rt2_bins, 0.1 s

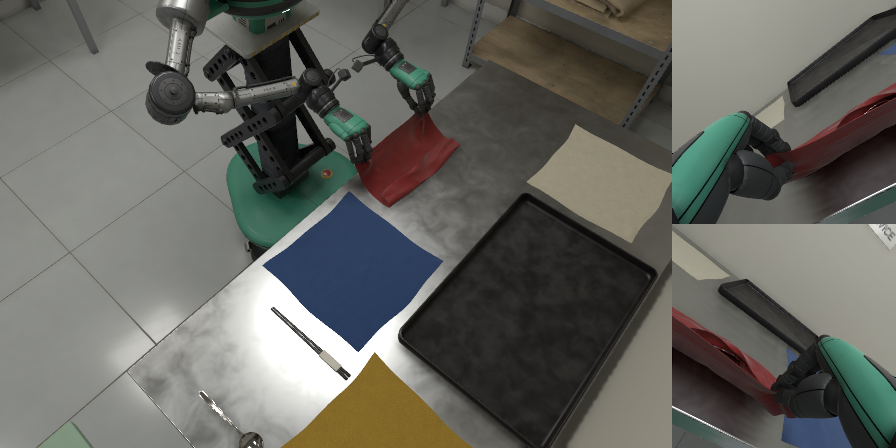R 477 -128 82, 44 0 -90, 90 0 44, 0, tips 12 45 124, 21 49 125, 4 52 126, -13 47 122, -28 49 110. L 479 89 79, 44 -2 -90, -90 -1 -44, 0, tips 16 -47 121, 22 -57 126, 4 -54 124, -13 -51 121, -28 -52 109. Base. Camera 1022 -824 1042, -39 42 -82, 73 68 0

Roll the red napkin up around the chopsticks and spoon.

0 133 128 133 128 134 128 255 128 128 128 128 128 128 128 128 128 128 128 128 128 128 128 132 128 131 129 135 128 255 128 128 128 128 128 128 128 128 128 128 128 128 128 128 128 128 128 128
